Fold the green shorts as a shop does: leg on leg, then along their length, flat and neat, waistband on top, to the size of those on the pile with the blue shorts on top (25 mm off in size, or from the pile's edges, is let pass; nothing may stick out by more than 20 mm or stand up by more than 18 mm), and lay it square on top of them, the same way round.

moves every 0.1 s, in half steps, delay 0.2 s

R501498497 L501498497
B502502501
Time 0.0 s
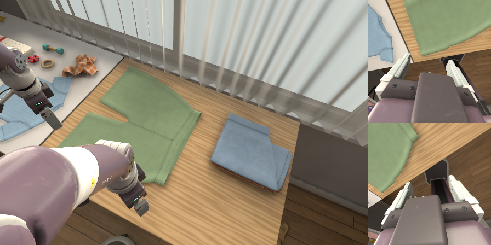C556 R473647291500600500567500426094e468535248 L398650353500600500567500426094e398535315

B508507502
B515515504
B523523506
R499502507 B529530508
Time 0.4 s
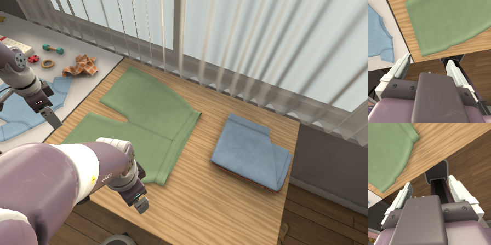C556 R473646292500600501567500426094e468535250 L397650354500600500567500426094e398535317

B535535510
L499500503 B541540512
B544544513
B546547513
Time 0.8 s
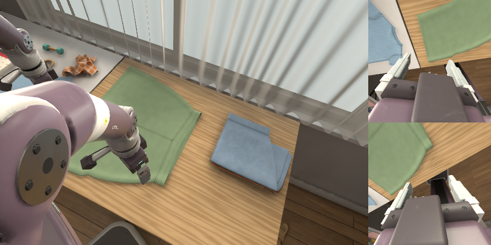C556 R472646314500600500569500428094e468535268 L394650374500600500569500428094e396535334

B548548513
B548548514
B546547514
B544544512
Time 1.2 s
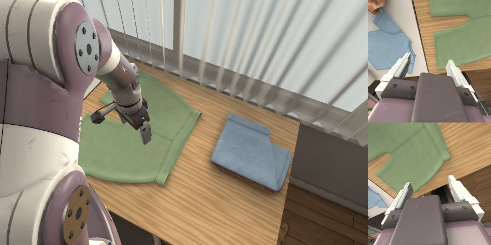C556 R469647345500600500572500431094e467535298 L389650402500600500572500431094e393535361

B541540511
B535535510
B529530509
B523523507
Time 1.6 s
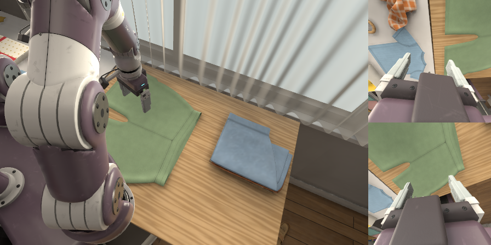C556 R465647373500600500575500434094e465535326 L384650427500600500574500433094e388535386

B516515504
B508508502
hold
hold
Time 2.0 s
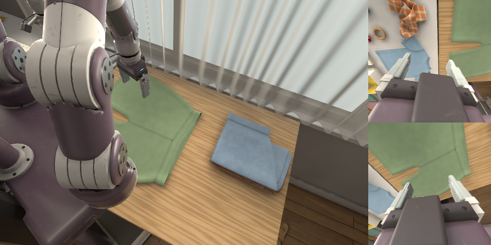C556 R463647386500600500576500435094e464535342 L381650439500600500576500435094e386534400

hold
hold
hold
hold
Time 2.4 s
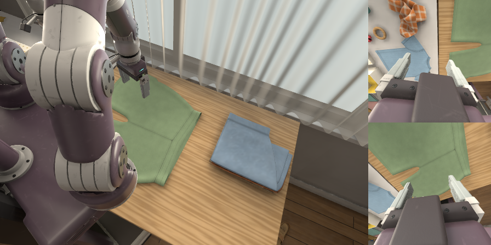C556 R463646386500600500576500435094e463535343 L381650438500600500576500435094e385535401

hold
hold
R507500496500496500500 L506498499500502500500
R514502502500494500500 L512502505500504500500
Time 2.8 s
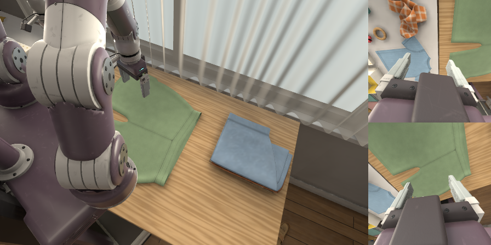C556 R463647386500600500576500435094e463535343 L381650439500600500576500435094e385535401

R521506505500492500500 L519504511500506500500
R525506505500488500500 L524504512500508500500
R529508503500486500500 L527506513500510500500
R533510503502484499496 L530506514502512499496
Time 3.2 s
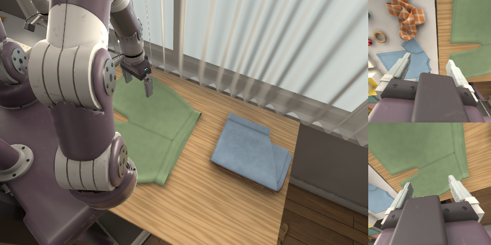C556 R466648387500600500579500439094e465536344 L384651441500600500573500432094e387536402

R537512506502482499500 L534508519502514499500
R540512509500480500500 L539510519500514500500
R545514509500478500500 L542512521500516500500
R547516508500476500497 L543512523502518499497
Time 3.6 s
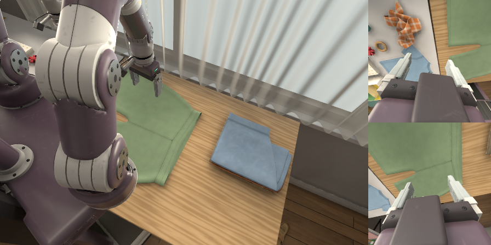C556 R474650389500600500586500450090e469538346 L390653445500600500567500425090e390538405

R547518508502474499507 L544514525502518499507
R549520509502472499500 L544516525502518499500
R552524510502470499500 L547518526502520499500
R550524511500470500496 L547520526502522499496
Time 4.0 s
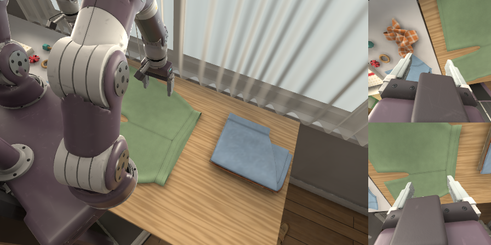C556 R483653391499600500593501464087e475542349 L399656450499600500558500418087e396542410

R550526511499468498500 L547522526500522500500
R550528511501468497497 L545524527500522500493
R550528511502468499500 L545526527501524497500
R547530510502466499500 L544528525501524497500
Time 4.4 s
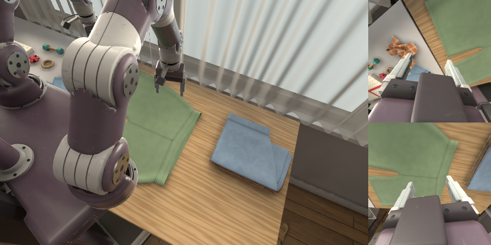C556 R495660394499600499599500490080e482548352 L410662457499600499542500409087e402549414

R545532509502466499500 L541530524502524499500
R545534509502466499496 L540530522502524499496
R543536510502464499500 L539532523502526499500
R539536507502464499500 L535532520502524499500
